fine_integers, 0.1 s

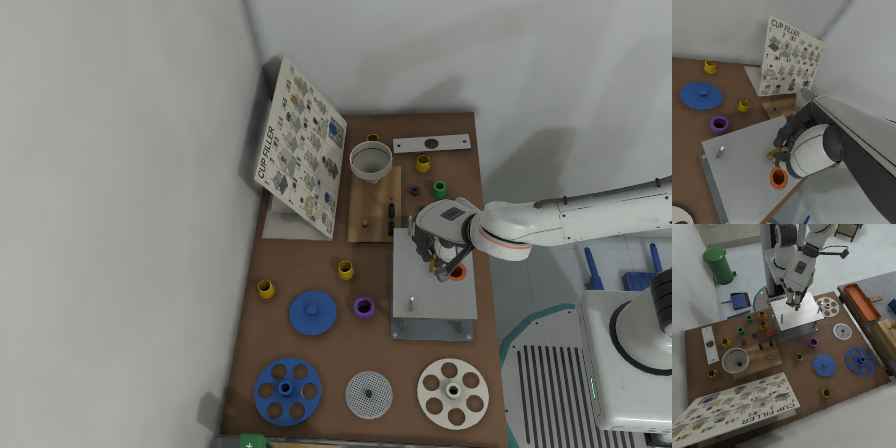R 526 -97 194, 0 2 -100, 59 -81 -2, 7, tips 22 52 176, 33 81 178, 8 81 178, -15 61 80, -31 59 72. Base. Camera 596 445 1173, 13 -53 -84, -99 -8 -10
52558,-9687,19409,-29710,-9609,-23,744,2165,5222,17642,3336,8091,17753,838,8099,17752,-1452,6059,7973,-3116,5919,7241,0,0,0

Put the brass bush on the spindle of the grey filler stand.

52606,-9657,19160,-29718,-9618,-17,0,2259,6311,17331,3239,7639,17599,821,7552,17509,-1472,6033,7994,-3055,5911,7237,-4,2,5
